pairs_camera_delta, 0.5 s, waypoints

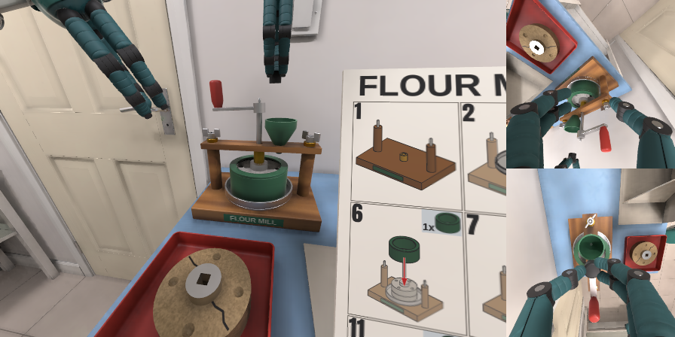R 43 -183 304, 2 91 40, -15 40 -90, 13, tips 0 -15 145, 12 13 146, -12 16 147. L -154 -98 241, 34 72 60, -59 -33 74, 55, tips 0 36 146, 12 -36 147, -12 -36 146. Base. Head -14 24. Camera 1066, 0 -91 -41

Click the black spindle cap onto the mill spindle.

R: position x=-26 y=+10 z=+8 rotation rx=+0.1 ry=+0.0 rz=+0.1 grip=-13 thumb thumb_x=+0 thumb_y=+24 thumb_z=-12 index index_x=+0 index_y=-17 index_z=-8 middle middle_x=+0 middle_y=-20 middle_z=-9 | L: position x=+0 y=+0 z=+0 grip=-1 thumb thumb_x=+0 thumb_y=+0 thumb_z=+0 index index_x=+0 index_y=+0 index_z=+0 middle middle_x=+0 middle_y=+0 middle_z=+0 | base forward=+0 left=+0 turn_left=+0.0
